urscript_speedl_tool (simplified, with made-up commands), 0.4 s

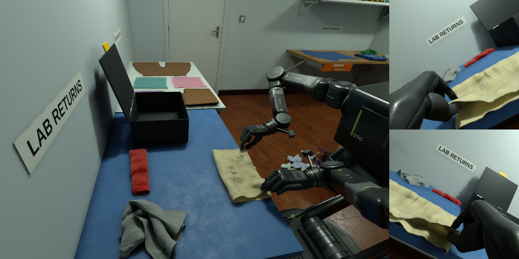R 248 541 718, -53 80 -30, -80 -59 -15, 0, tips 15 41 123, 16 55 124, 6 45 63, -10 43 56, -22 42 51. L 277 541 487, -60 80 5, 79 59 15, 0, tips 15 -40 124, 17 -53 125, 7 -45 63, -10 -43 56, -22 -42 51. Base. Camera 577, 3 53 84, 100 -5 0

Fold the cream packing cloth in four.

right: speedl(in_tool([0.001, -0.029, 0.004, -0.37, -0.04, -0.08]), a=5)
right: rq_move(255)
right: set_thumb([0.000, 0.000, 0.000])
right: set_index([0.000, 0.000, 0.000])
right: set_middle([0.000, 0.000, 0.000])
right: set_ring([0.000, 0.000, 0.000])
right: set_little([0.000, 0.000, 0.000])
left: speedl(in_tool([0.001, 0.022, 0.007, 0.37, -0.02, 0.08]), a=5)
left: rq_move(255)
left: set_thumb([0.000, 0.000, 0.000])
left: set_index([0.000, 0.000, 0.000])
left: set_middle([0.000, 0.000, 0.000])
left: set_ring([0.000, 0.000, 0.000])
left: set_little([0.000, 0.000, 0.000])
set_base([0.000, 0.000, 0.000])
